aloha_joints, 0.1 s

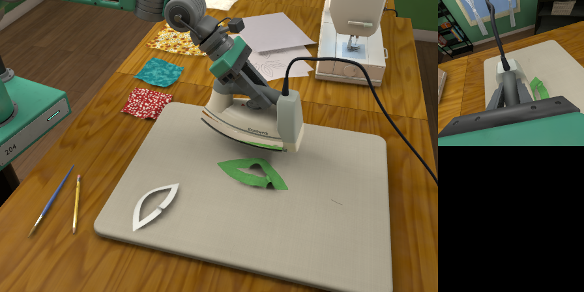R joints -20 31 10 64 12 29 4, 800 198 178, 73 7 -68, 10 -99 0, 29. Torso joints 501. Camera 1036 -546 730, -32 67 -67, 90 43 0
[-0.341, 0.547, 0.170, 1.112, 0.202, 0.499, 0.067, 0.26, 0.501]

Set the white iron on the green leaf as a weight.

[-0.262, 0.595, 0.150, 1.050, 0.160, 0.526, 0.048, 0.00, 0.501]
